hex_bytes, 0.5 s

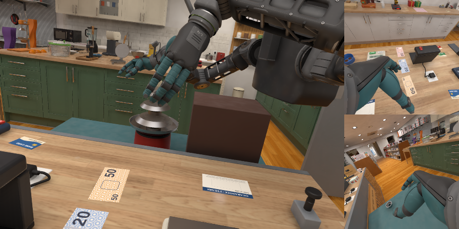R -200 179 1037, -64 60 -48, -60 0 80, 39, tips 15 9 124, 15 84 125, 6 44 74, -10 40 66. L -27 88 484, -51 80 32, 6 -34 94, 96, tips 15 12 123, 21 -106 124, 4 -106 125, -13 -107 122. Base. Camera 523, 4 32 95, 99 -12 0

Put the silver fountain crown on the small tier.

800800800800800800966800800800800800800800800800800800800800800800800800800000800800800800800800800800800800800800E8863F934
